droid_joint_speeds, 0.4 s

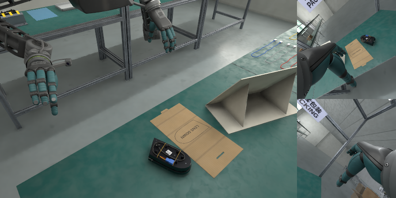R joints 29 87 -45 110 -28 -40 108, 618 -515 1153, 77 -27 -58, 59 -6 81, 96, tips 15 -12 123, 21 106 124, 4 106 125, -13 107 122. L joints 26 -12 -38 117 -18 -115 29, 459 -22 1101, 0 0 -100, -100 0 0, 96, tips 15 12 123, 21 -106 124, 4 -106 125, -13 -107 122. Torso joints 426. Base. Camera 1043 -571 1492, -57 49 -66, 64 77 1

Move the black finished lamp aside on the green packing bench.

[0.37, -0.72, -0.11, -0.32, 0.18, -0.61, -0.66, 0.00, 0.000, 0.000, 0.000, 0.000, 0.000, 0.000, 0.000, 0.000, 0.000, 0.000, 0.000, 0.000, 0.00, 0.00, 0.00, 0.00, 0.00, 0.00, 0.00, 0.00, 0.000, 0.000, 0.000, 0.000, 0.000, 0.000, 0.000, 0.000, 0.000, 0.000, 0.000, 0.000, 0.000, 0.000, 0.000, 0.000]
